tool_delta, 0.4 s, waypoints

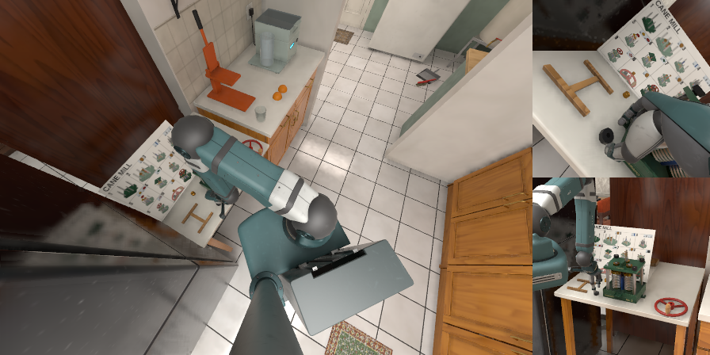R -256 887 298, 2 100 8, -93 -2 38, 24, tips 15 19 124, 15 74 125, 6 43 74. Base. Camera 929, 0 90 44, 100 0 0

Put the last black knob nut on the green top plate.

R505498525499500500501t500500500i500500500m500500500 B500500500
